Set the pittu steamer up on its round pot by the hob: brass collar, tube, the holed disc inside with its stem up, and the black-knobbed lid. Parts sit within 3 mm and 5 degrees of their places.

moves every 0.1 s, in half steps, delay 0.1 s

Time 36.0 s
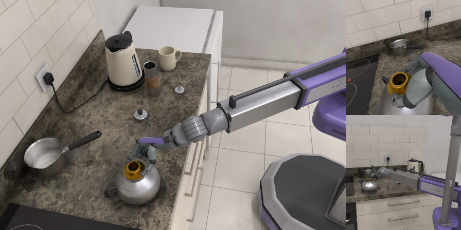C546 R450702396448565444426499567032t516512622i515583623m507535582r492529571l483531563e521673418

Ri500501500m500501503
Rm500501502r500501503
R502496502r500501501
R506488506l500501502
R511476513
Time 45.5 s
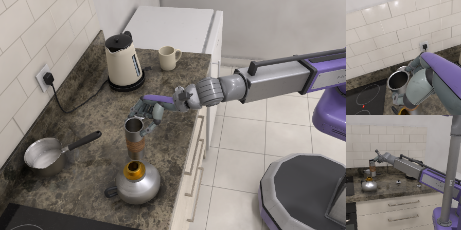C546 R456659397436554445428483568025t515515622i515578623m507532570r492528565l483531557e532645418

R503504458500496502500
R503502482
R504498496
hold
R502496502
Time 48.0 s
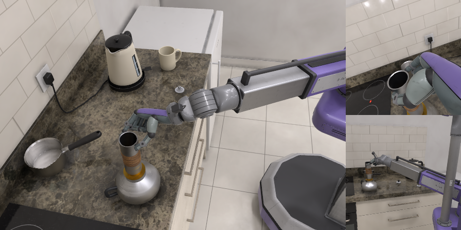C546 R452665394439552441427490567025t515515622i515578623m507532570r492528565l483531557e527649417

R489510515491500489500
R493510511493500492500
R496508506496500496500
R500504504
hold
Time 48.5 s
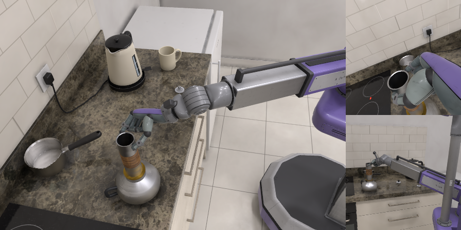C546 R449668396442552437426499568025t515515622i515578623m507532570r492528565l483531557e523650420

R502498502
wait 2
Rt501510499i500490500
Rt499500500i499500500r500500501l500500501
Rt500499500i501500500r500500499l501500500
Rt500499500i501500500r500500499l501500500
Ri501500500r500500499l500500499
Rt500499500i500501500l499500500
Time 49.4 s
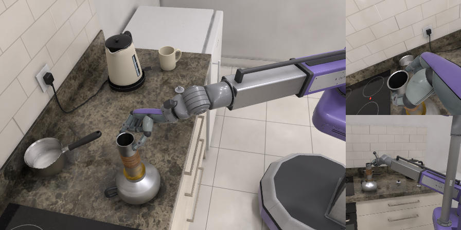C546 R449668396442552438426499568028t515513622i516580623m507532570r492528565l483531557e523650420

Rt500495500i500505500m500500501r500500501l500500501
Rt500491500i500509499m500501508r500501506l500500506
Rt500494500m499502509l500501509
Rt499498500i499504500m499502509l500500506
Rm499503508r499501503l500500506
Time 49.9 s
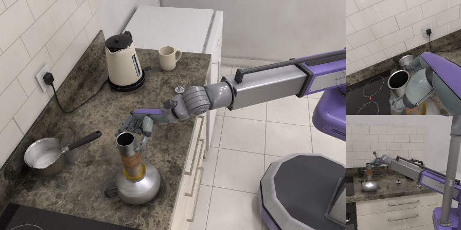C546 R449668396442552438426499568041t515505622i516589622m507534578r492529571l482531563e523650420

Rt500501500i500499500m500502507r499501503l500500505
Rm500501503r500501503l500501506
Rm500501502r500501503l500502504
Rr500501503l500501502
Rl500501502
Rm500500501
R502496502
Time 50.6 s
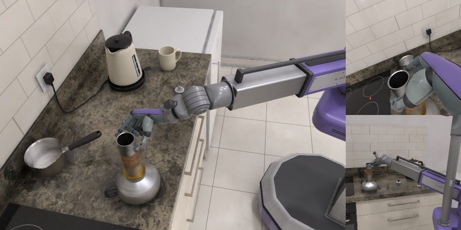C546 R449668396442552438426499568041t515506622i516588622m506536586r492531578l482532570e523650420

R506488506
R511476513
R520462527
R525458538500500498500i500491501
R530478558t500504500i500488501
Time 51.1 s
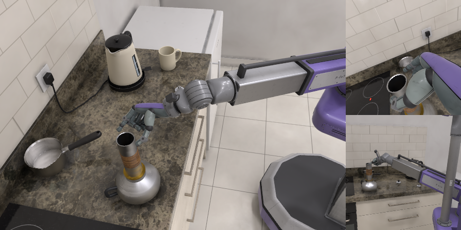C546 R452664399442552438427499568041t515506622i516588622m506536587r492531578l482532571e525647422

R531508574502502496500t500507500i500487501
R532532588504502496500t500510500i500491500
R533540596506504496500t500508500
R535544600504504496500t500507500i500495500
R535544600504504496500t500507500
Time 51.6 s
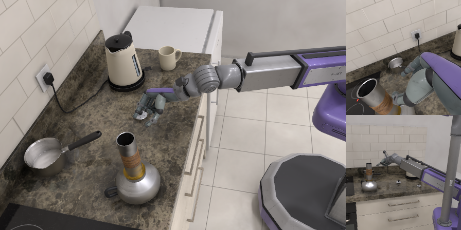C546 R460669421443556440428500569021t515518622i516571623m506536587r492531578l482532571e534649441

R535544602504504496500t500507500
R533544600506504496500t500498500i500497500
R535546602506504496500t500506498i500490499m500499498r500499498l501500499
R535546600504504494500t500502500i499500500m500501500r500500499l501500500
R535544602504504494500t500503500i500501500m500501500
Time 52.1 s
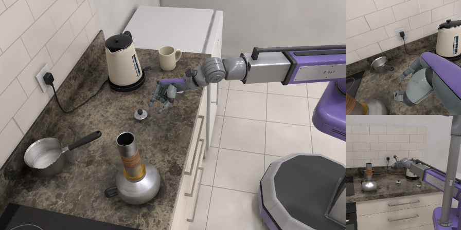C546 R469681445443560444430500571010t515525622i516563622m506536586r492531578l482532570e543658460

R533544602504504496500t500502500i500505500m500500501l500500501
R533544602506504496500
R535544600506504496500
R535544598506504494500
R535546600
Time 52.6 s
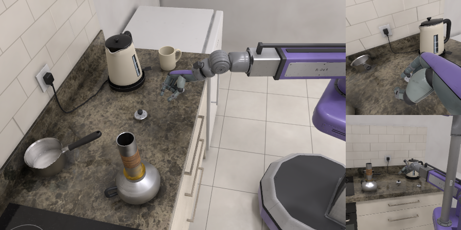C546 R477692470444564448432501573011t515526622i516568622m506536587r492531578l482532570e551666478

R535544600504504496500
R535546602504504496500
R535544602506504494500
R533544602506504494500
R535544600506504496500
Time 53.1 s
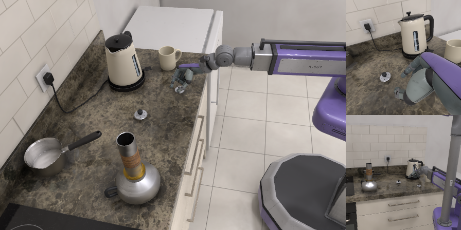C546 R484703492445567451434501575011t515526622i516568622m506536587r492531578l482532570e557672493

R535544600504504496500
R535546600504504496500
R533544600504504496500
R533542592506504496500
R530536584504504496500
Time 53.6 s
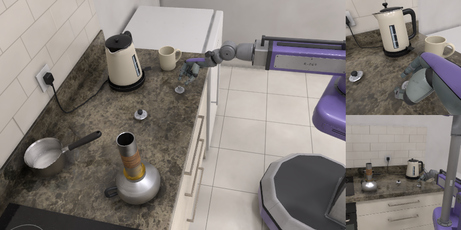C546 R492714516446570454436501577011t515526622i516568622m506536587r492531578l482532570e563680510

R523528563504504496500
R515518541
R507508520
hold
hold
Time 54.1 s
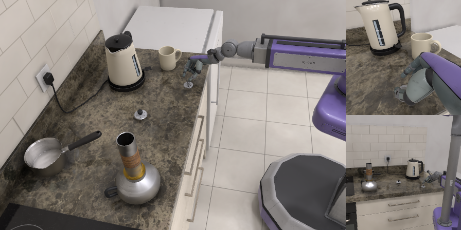C546 R496720527446572457437500578011t515526622i516568622m506536587r492531578l482532570e566684520

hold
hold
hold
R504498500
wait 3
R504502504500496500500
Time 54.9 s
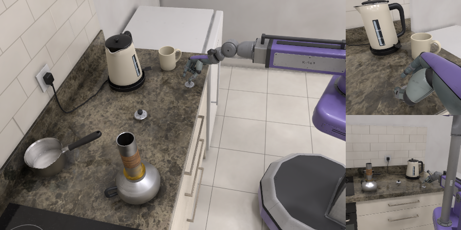C546 R496720527446573457438500578011t515526622i516568622m506536587r492531578l482532570e566684520

R509506507500490500500
R515512515500482500500
R517516517502476500500
R515518515502476500500
R511516509500480500500
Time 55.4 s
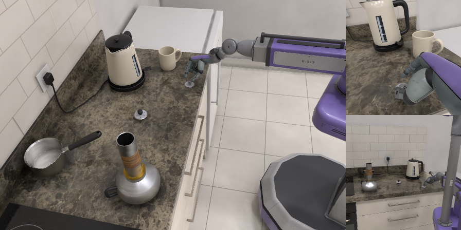C546 R499723529453573450427500568011t515526622i516568622m506536587r492531578l482532570e567687527

R504518502500488500500
R500520494
R498516494
hold
hold
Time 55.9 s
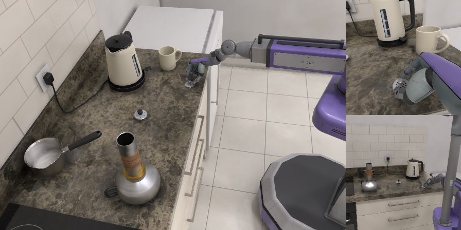C546 R499727529456573448423500564011t515526622i516568622m506536587r492531578l482532570e567690529

hold
Rt499503500i499502500
Rt499504500i499500500
Rt500504500i500500501
Rt500504500
Rt500503500i500498500
Rt500503500i500495499
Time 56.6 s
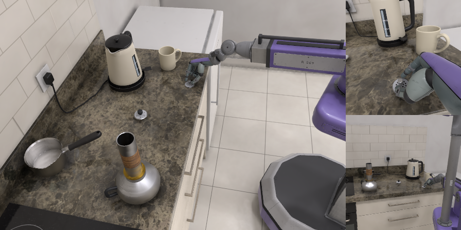C546 R499727529456573448423500564006t515531622i515569623m506536587r492531578l482532570e567690529

Rt500503500i500495499
Rt500503501i500498500
R502498500t500503500i500501500
Rt500504500i500501500
Rt500504500i500499500
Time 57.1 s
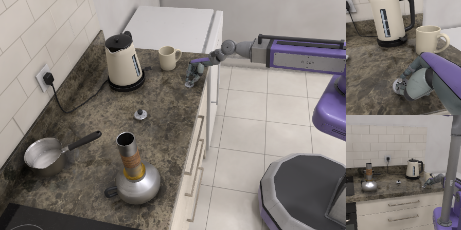C546 R499727529456573448423500564000t515536622i515564622m506536587r492531578l482532570e567690529

Rt500504500i500501500
Rt500504500i500500501
Rt500501500i500499500
Rt500499500i500499500
Ri501496499
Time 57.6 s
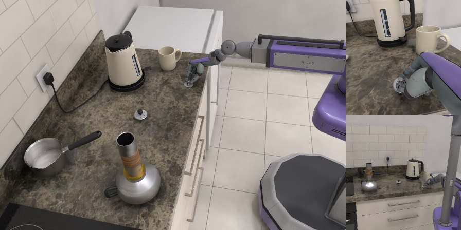C546 R499727529456573448423500564000t515538623i515565623m506536587r492531578l482532570e567690529

Rt500505498m500500499
Rt501510497i501493499m500499496r500499496l501500497
R502492500m500498496l502499496
R502478500m500498496r500499496
R497462488i501492498m500498496r500499496l502499496
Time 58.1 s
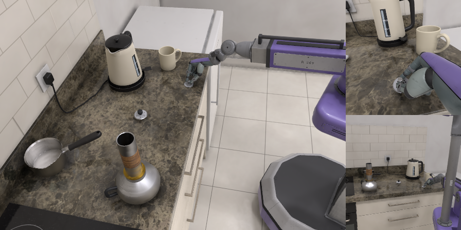C546 R499727529456573448424500564000t515540622i516563622m506536585r492531575l482532568e567690529

R490448467m500498496r500499496l501499496
R482442441t501509497m501498496r500499496l501499496
R474440420i501494499m501499496r500499496l501500497
R469442406500498500500m500499496r500499496
R467444400
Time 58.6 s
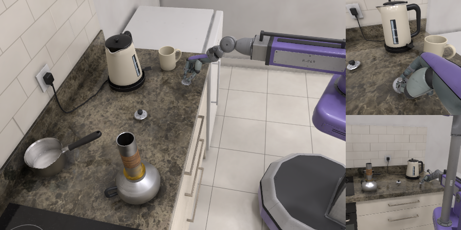C546 R495714516456574448424500564000t516540622i516563622m507534581r492529570l483530561e563678516

R467444402t500508497i501492498m500499496r500500496l500501499
R467444402498498502500m500499496l500501499
R467444402
R467444402m501499496r499500497
R467444402
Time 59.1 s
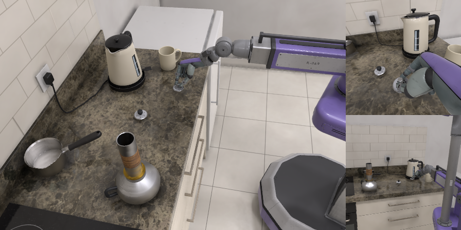C546 R487703495457574448423500564000t515540622i516563622m506534577r492529567l483531559e556670501

R467444402500498500500t501508497m500499496
R467444402
R467444400498498502500
R467444400498498502500
R467444402
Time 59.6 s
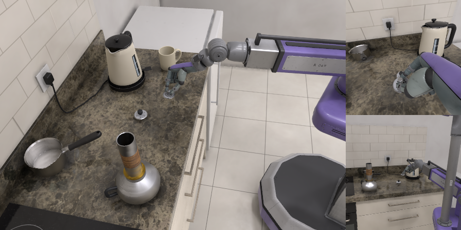C546 R477688468457574447422500563000t515540622i516563622m507533573r492529566l483531558e546657478

R467444402500498500500
R467444402
R467444402
R467444402498498502500
R467444402
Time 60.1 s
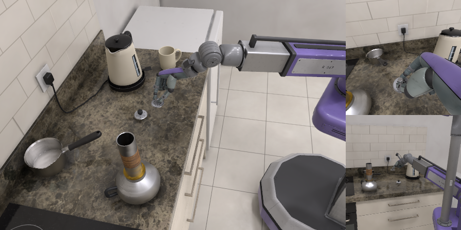C546 R469676446458574447422500562000t515540622i516563622m507533573r492529566l483531558e538648462

R467444402
R467444402498498500500
R467444402
R469446408
R472450414500498502500
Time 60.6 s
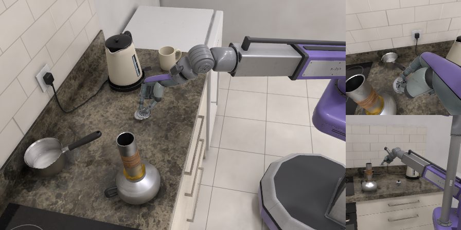C546 R459662419459573446421501561000t515540622i516563622m507533573r492529566l483531558e526633437

R477458429
R484470449
R492482475
R499490490
hold
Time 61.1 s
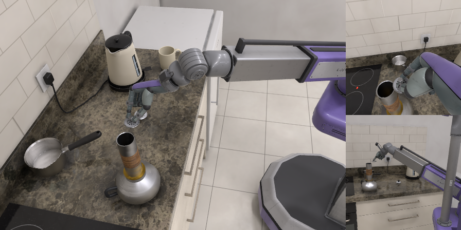C546 R455655406459573446421500561000t515540622i516563622m507533573r492529566l483531558e522628428

hold
hold
R497500490
R492502476
R483504457
R478506449498500500500
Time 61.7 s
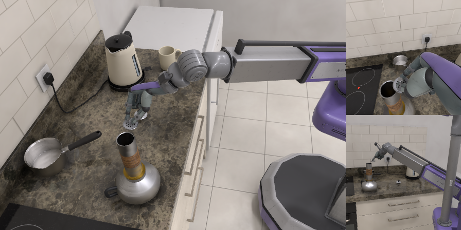C546 R454655404459573446420500560000t515540622i516563622m507533573r492529566l483531558e521628425

R483514457
R492520475
R499524492t502508497i500493499
R502526500
R502524502
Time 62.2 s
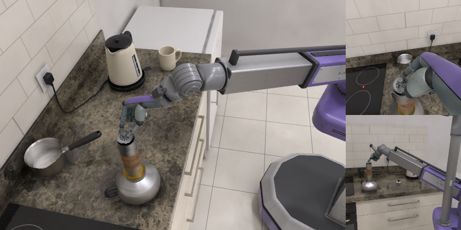C546 R450660395459573445420500561000t515540622i516563622m507533573r492529566l483531558e517633418

R502518502
R502508502
R502502502
hold
hold
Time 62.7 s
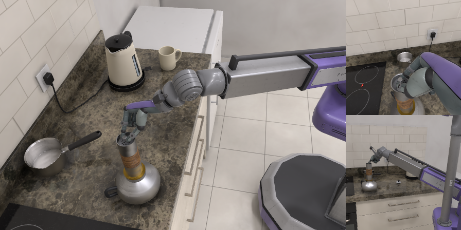C546 R450663395459573445420500561000t516540622i516563622m507533572r492529566l483531558e517636418

hold
Rt501504499i501497500r500500499l501500500
Rt500501500i500501500r500500501l500500501
Rt500499500r500500501l500500501
Rr500500499l500500501
Rt500499499i499501500r500500499l500500499
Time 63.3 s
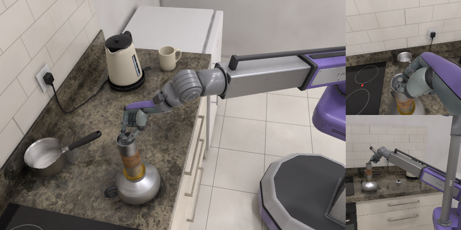C546 R450663395459573445420500561000t515539623i516564623m507533572r492529567l482531559e517635418

hold
Rt500493500i500504501m500500504r500500503l501500504
Rt500492500m500500507r500500505l500501505
Ri500501500m500500507r500500506l500501508
Ri500499500m500503508r500500505l500501505
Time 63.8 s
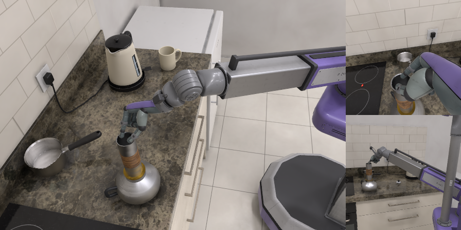C546 R450663395459573445420500561001t515533622i515567623m507533576r492529569l482531561e517635418

Rt500497500i500498500m500503506r500501503
Rm500503505r500501503l500501502
Rm500501503l500501502
Rm500501502r499502503l500500504
hold
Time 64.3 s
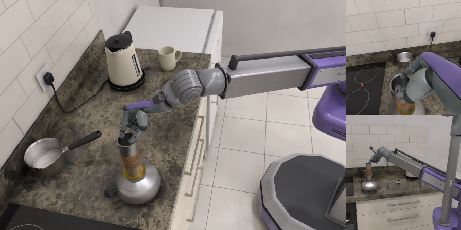C546 R450663395459573445420500561006t515530622i516565623m507536586r492530576l482532567e517635418

R502496502t500499501
R507486508
R511474515
R516462529
R519464543t500499500i500501500
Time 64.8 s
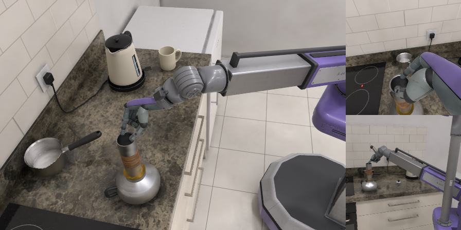C546 R452659398459573445420500561007t515529623i516565623m507536587r491532578l482532570e519632421

R516492559498504500500t500496499i500505500
R511526573498508502500t500493499i500508500
R504552588498510502500t500494500
R503564596498508504500
R503570602498510502500
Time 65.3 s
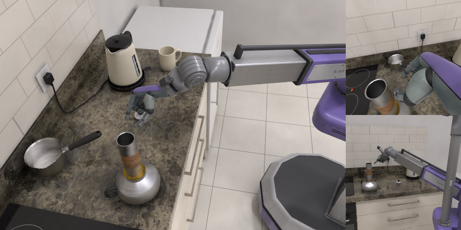C546 R454664413455572446423500564017t515523622i516573623m507536587r491532578l482532570e522636431

R505570602498510502500
R503570600496510502500
R503570600496510504500
R503570602498510504500
R505568600498510502500
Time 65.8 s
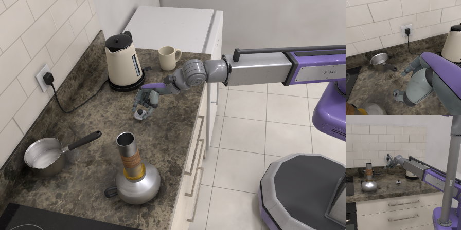C546 R454682438449569448429500570018t515522622i516573623m507536587r491532578l482532570e525652450

R505570600498510502500
R505570602498510502500
R503570602498510502500
R503568600498512502500
R503568600498512502500
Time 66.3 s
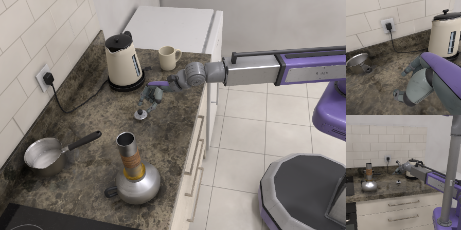C546 R454699462444566451434500575018t515522622i516573623m507536587r491532578l482532570e528668468

R505570598498510504500
R505566594498510504500
R504558586498508502500
R503542566498508500500
R503528544
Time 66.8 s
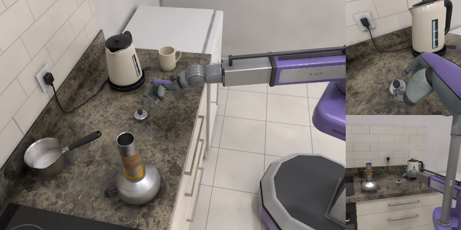C546 R455716486438564454441500580018t515522622i516573623m507536587r491532578l482532570e529685487

R503512520
hold
hold
hold
R494502494500500502500
R483510487
